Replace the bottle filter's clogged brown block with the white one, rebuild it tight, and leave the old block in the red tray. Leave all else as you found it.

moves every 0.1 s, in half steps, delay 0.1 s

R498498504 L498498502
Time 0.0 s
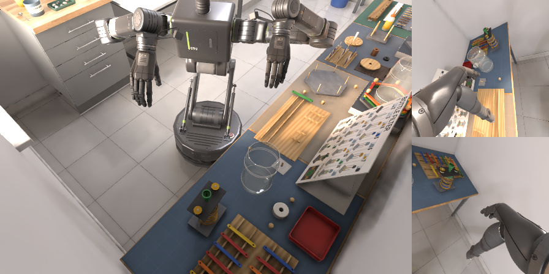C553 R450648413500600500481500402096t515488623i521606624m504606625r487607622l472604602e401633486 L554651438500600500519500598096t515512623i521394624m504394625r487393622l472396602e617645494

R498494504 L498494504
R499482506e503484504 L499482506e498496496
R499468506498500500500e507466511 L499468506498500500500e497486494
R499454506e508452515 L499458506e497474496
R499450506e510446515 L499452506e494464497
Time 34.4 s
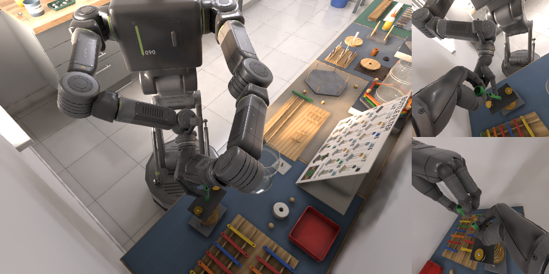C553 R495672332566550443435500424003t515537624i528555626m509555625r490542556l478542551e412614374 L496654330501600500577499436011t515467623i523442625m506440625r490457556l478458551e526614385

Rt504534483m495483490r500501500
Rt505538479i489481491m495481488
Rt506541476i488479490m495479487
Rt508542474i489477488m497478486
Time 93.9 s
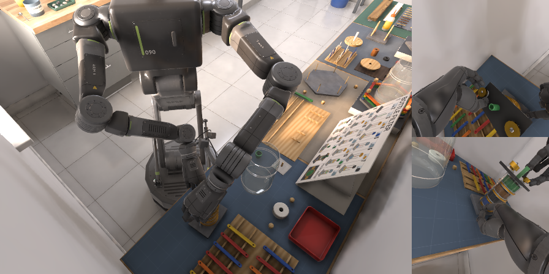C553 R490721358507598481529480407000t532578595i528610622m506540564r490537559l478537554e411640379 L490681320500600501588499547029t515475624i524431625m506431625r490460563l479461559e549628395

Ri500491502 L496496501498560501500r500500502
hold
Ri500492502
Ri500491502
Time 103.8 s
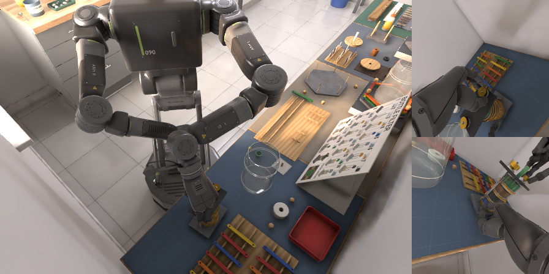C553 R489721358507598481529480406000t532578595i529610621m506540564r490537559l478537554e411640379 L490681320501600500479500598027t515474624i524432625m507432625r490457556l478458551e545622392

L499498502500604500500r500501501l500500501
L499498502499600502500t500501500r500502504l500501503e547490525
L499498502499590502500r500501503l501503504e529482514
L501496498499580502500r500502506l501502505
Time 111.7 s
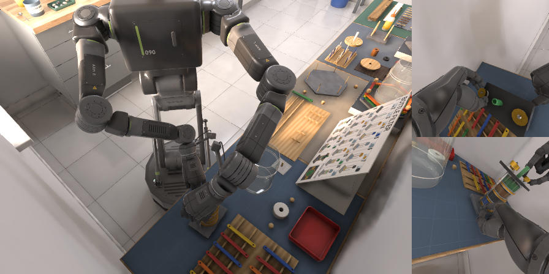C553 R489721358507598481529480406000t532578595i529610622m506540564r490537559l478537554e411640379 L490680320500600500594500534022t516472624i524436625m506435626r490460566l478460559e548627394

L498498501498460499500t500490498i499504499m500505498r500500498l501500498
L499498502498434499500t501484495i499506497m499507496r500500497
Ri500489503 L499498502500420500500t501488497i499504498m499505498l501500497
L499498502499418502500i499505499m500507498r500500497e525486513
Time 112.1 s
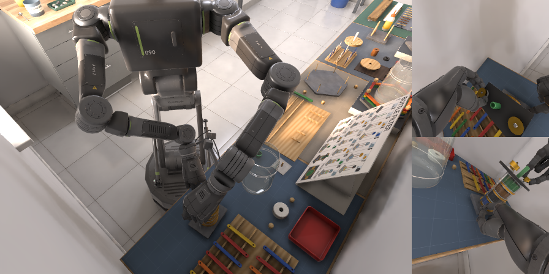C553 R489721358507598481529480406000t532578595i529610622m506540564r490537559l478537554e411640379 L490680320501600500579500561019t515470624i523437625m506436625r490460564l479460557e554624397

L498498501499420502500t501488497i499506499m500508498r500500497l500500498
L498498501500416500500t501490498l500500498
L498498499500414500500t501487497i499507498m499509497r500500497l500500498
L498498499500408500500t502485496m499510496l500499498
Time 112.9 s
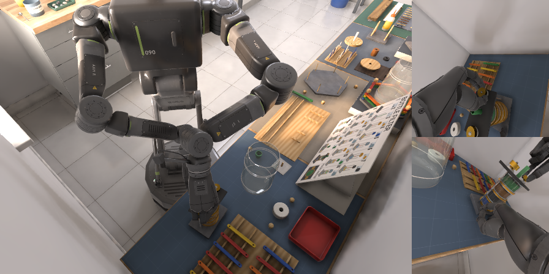C553 R489721358507598481529480406000t532578595i529610621m506540564r490537559l478537554e411640379 L490680320499600500460500592018t516469624i523437625m506436625r490459558l478459552e543625392

L499496502501396498500l500499499
L499498502500396500500t500487496i499506498m500508497r500499499
L499498502500398500500t500486496i499507498m500509497r500499499
L499498504500424500500
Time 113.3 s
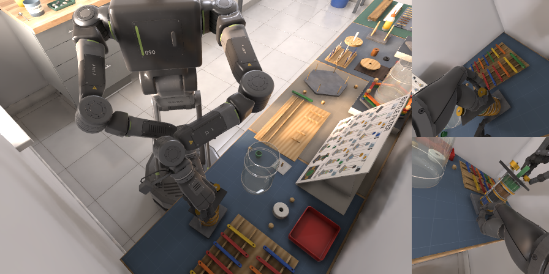C553 R489721358507598481529480407000t532578595i529610621m506540564r490537559l478537554e411640379 L490680319500600499414500551018t516470624i523437625m506436625r490458557l478458551e524627386

L498498506501464498500r500499499
L499498504501492498500
hold
hold
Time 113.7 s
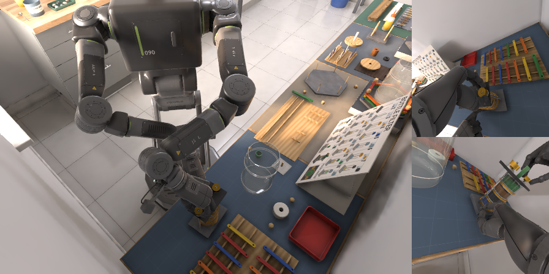C553 R489721358507598481529480407000t532578595i529610621m506540564r490537559l478537554e411640379 L490680320500600499404500527018t516470624i524437625m507436625r490457556l478458551e518627386

L501486502e503486497
L501470502t498488496i499506498m500507497
L501452502t498489497i499505498
L499444502500504500500t498492498i499504499m500506498
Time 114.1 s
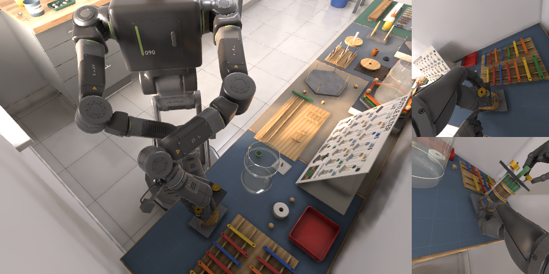C553 R489721358507598481529480407000t532578595i529610621m506540564r490537559l478537554e411640379 L490677320500600500404501528018t515470624i524438625m507436625r490457556l478458551e519624385

L491450504500514500500t500494498i500502499m499505498
L480462505500526500500i500501500
L473482507500534500500
L473498507500538500500t501493499r500500501
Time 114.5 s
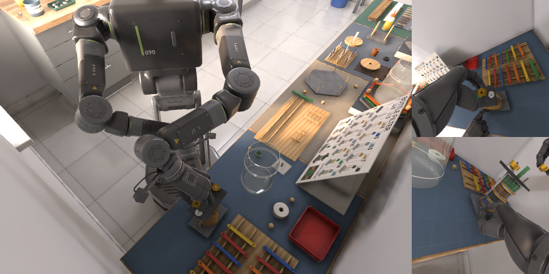C553 R489721358507598481529480407000t532578595i529610621m506540564r490537559l478537554e411640379 L487668320500600500408500539019t514471624i524438625m506436625r490457556l478458551e522621385

L473508509500540500500l500500501
L473510509500540500500t500494499m500504499
L471510509500538500500e516498502
L471510509502538501500
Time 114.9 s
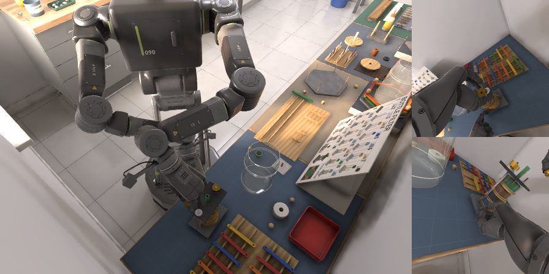C553 R489721358507598481529480407000t532578595i529610621m506540564r490537559l478537554e411640379 L482670322500600499422501562019t515471624i524437625m506436626r490457557l478458552e525622386

L471510509502538501500
Ri499490503 L473514509500538500500
L473516509499540502500
L473520509499540502500
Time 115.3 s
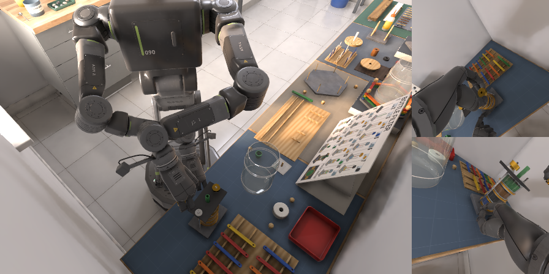C553 R489721358507598481529480407000t532578595i529610621m506540564r490537559l478537554e411640379 L476673323501600500441500581019t515471624i524437625m506436626r490457557l478458552e528623386

L473524509500540500500
L471528509500538500500
L471534507500538500500e509512505
L471542507500538500500e507512504
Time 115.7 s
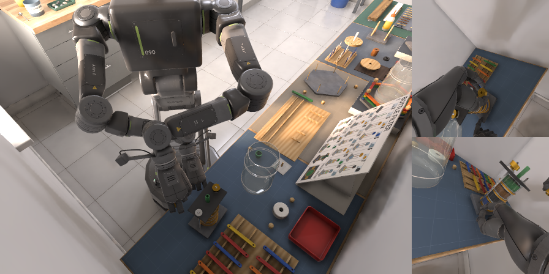C553 R489721358507598481529480407000t532578595i529610621m506540564r490537559l478537554e411640379 L470678325500600500465500594019t515471624i524437625m506436626r490457557l478458552e531625387

L473552507500538500500
Ri499490504 L475560508499534502500
L484564506499522502500
L491570504500512500500
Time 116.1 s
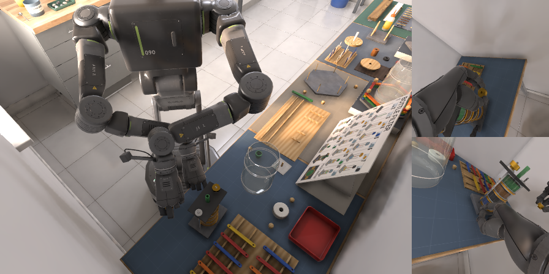C553 R489721358507598481529480407000t532578595i529610621m506540564r490537559l478537554e411640379 L465689326500600500489500599019t515471624i524437625m506436626r490457557l478458552e531631389

Ri499490503 L496570501
Ri500491503 L499570502e488532507
L501568502e488528507
L499568502
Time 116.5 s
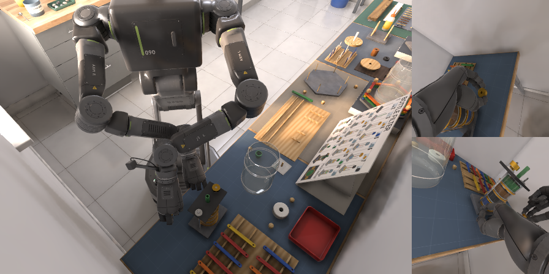C553 R489721358507598481529480407000t532578595i529610622m506540564r490537559l478537554e411640379 L464704326500600500492500600019t515471624i524437625m506436626r490457557l478458552e529637390

L500564500
L500556500
Ri499491502 L499542502
L499528502
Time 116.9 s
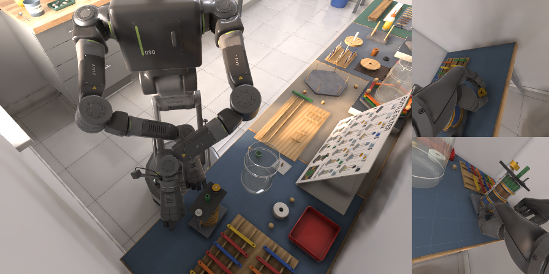C553 R489721358507598481529480407000t532578595i529611622m506540564r490537559l478537554e411640379 L465716326500600500492500600019t515471624i524437625m506436626r490457557l478458552e525644392

hold
Ri499490503 Lt501494499m500505498l501501500
L499498502
hold
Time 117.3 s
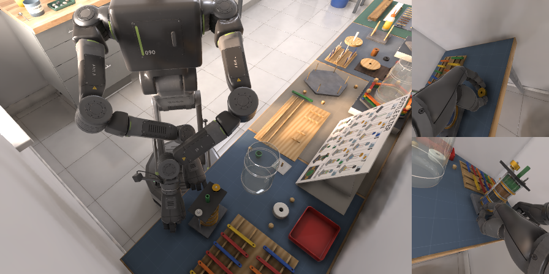C553 R489721358507598481529480407000t532578595i529610621m506540564r490537559l478537554e411640379 L464719326500600500492500600019t515471624i524437625m506436626r490457557l478459552e525645393

hold
Ri499489504
hold
L500498500
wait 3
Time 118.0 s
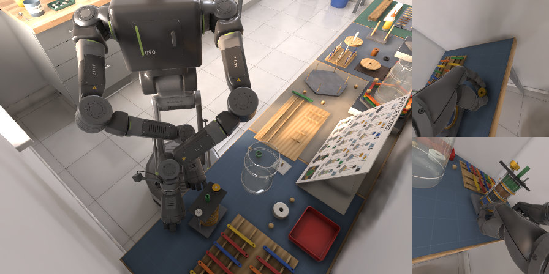C553 R489721358507598481529480407000t532578595i529610621m506540564r490537559l478537554e411640379 L464719326500600500492500600019t516471624i524437625m506436625r490458557l479459552e525645393

Lt500497499i500501500m500502499
Lt500499500i500501500m500501500
Lt500501500i500499500m500499500
Lt500502500i500498500m500498500
L502486501t500502500i500497500m500497500
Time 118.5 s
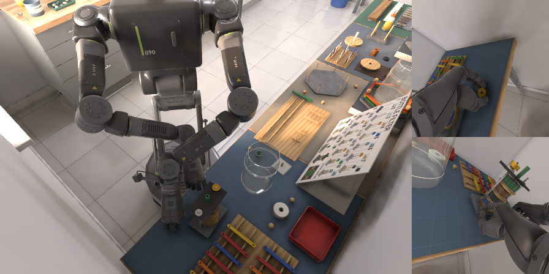C553 R489721358507598481529480407000t532578595i529610621m506540564r490537559l478537554e411640379 L464719326500600500492500600022t516472625i524437625m506435626r490458557l479459552e525645393

L502470501t500503500i500497500m500497500
L499444502t500505500i500494500m500495500r500501502l500501502e515468490
L499424502t500504500r500501504l501503503
L499414502i500496500l500501505
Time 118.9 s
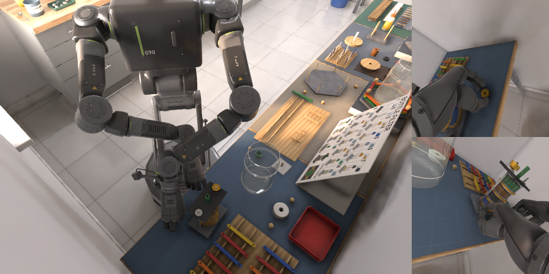C553 R489721358507598481529480407000t532578595i529610621m506540564r490537559l478537554e411640379 L464712326500600500492500600030t515476625i524432625m506431626r490458558l478460553e528640391

L499414502500500500500
Ri500489503 L499412502r500502504l500500502e519456491
L505412504500502500500l501501502e521452491
L525410509500508500500l501501502e544450499
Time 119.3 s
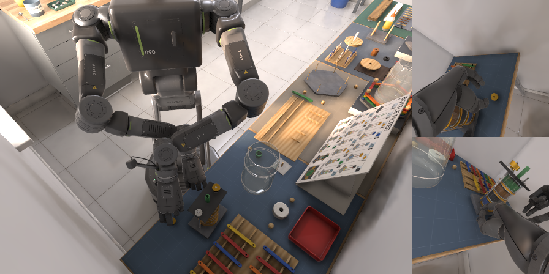C553 R489721358507598481529480407000t532578595i529610621m506540564r490537559l478537554e411640379 L465693326500600499493501600034t515478625i524429625m506429626r490460563l479461557e532631389

L543408518500514500500r500500502e564450509
L562412525500518500500l500500501e582452520
L573418528502524501500e589452531
Ri499489503 L589442532502528501500r500499501l500499501
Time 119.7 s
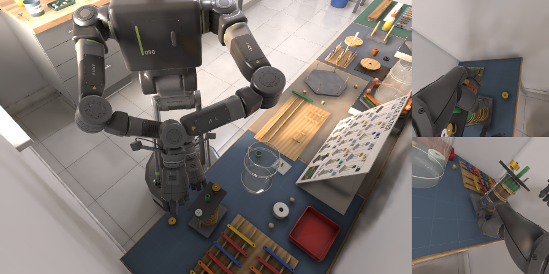C553 R489721358507598481529480407000t532578595i529610621m506540564r490537559l478537554e411640379 L474677329500600499502501600034t515478625i524429625m506429626r491460565l479462559e547621393

Ri499489503 L598466537502532501500
L603490540500532500500
Ri499490503 L598498537500532500500
L577504529500526500500
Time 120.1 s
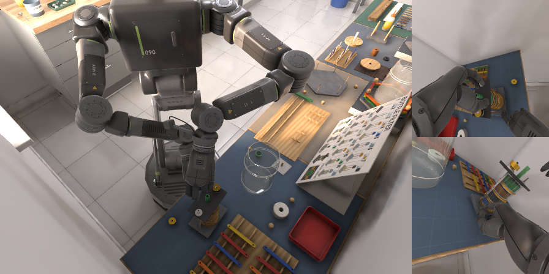C553 R490721358507598481529480406000t532578595i529609621m506540564r490537559l478537554e411640379 L496671337500600499526501596034t515478625i524429625m506429626r491459566l479461560e567619407

L551504520502518501500
L522502510
Ri499489504 L505500504501502498500
Le499492498
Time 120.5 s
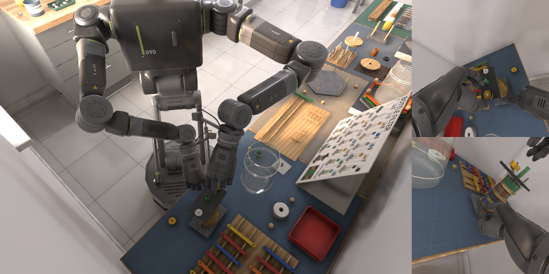C553 R490721358507598481529480406000t532578595i528610621m506540564r490537559l478537554e411640379 L503672340499600500534501594034t515478625i524429625m506429626r491459566l479461560e573619412

Ri499490504
hold
Ri500490503
Ri500490503
Ri500491503
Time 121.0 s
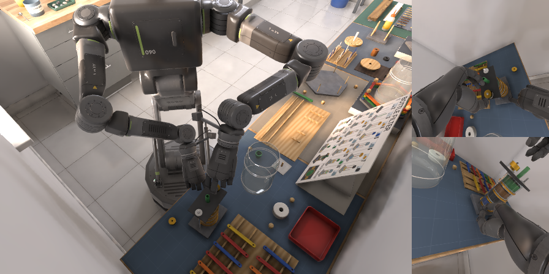C553 R490721358507598481529480407000t532578595i529610622m506540564r490537559l478537554e411640379 L503672340500600500534500594034t515478625i524429625m506429626r491459566l479461560e573618412

Ri500490503
hold
Ri500490503
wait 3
L496498501
Ri500490502
hold
hold
Ri500490503
L499504502
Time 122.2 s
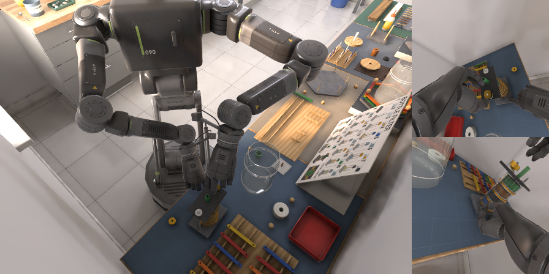C553 R490721358507598481529480406000t532578595i529610621m506540564r490537559l478537554e411640379 L503672340500600500534500594034t515478625i524429625m506429626r491459566l479461560e573618412

L500514500
L501526496
Ri500489504 L499534496
Ri500488504 L499536498
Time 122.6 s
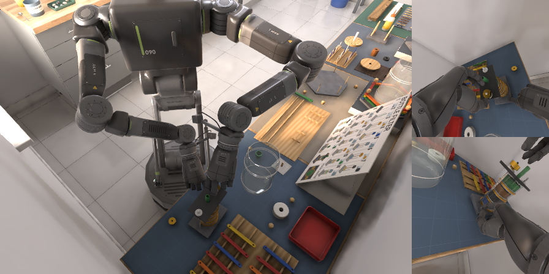C553 R489721358507598481529480406000t532578595i529610621m506540564r490537559l478537554e411640379 L503676339500600500534500594034t515478625i524429625m506429626r491459566l479461560e572620412

L498530499
Ri500489504 L500518500
hold
L498500501i500499500
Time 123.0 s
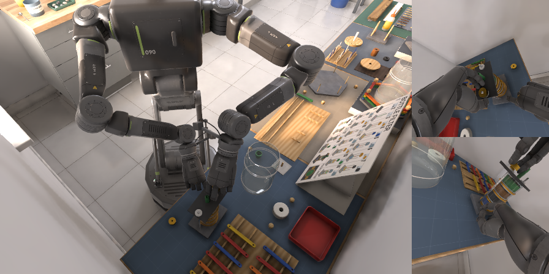C553 R490721358507598481529480406000t532578595i529610621m506540564r490537559l478537554e411640379 L503681339500600500534500594034t515478625i524430625m506429626r491459566l479461560e572622412

hold
Ri499490503
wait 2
Lt500496500i500502501m500504500
Lt500494500i500504500m500506500
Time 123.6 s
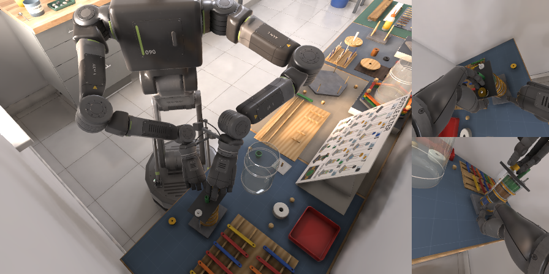C553 R490721358507598481529480407000t532578595i528610622m506540564r490537559l478537554e411640379 L503682339500600499534500594033t515477625i524429625m506429626r491459566l479461560e572622412

L498498499500498500500i500505500
Lt500495500i500507500m500505500
L498498501500498500500t500498499i500502499m500502499
Ri500490502 L498498501500490500500t500492498i499503499m500503498r499500499l500500499
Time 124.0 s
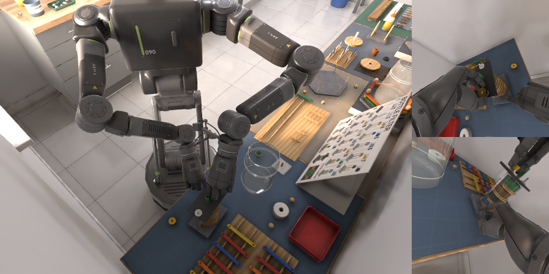C553 R490721358507598481529480407000t532578595i529610622m506540564r490537559l478537554e411640379 L503682339500600500533500594022t515473625i524436626m506436626r491459566l479461560e572622412

L498498501500454500500t501487496i499504498m500505497r499500497l500500497e484526489
L498498501500414500500t501484495i499506498m500507497
L496498499500388500500m500506498r500500497l501500497
Ri500489503 L496496499498384499500t502485496i499507499m500507498r500500497l501499498
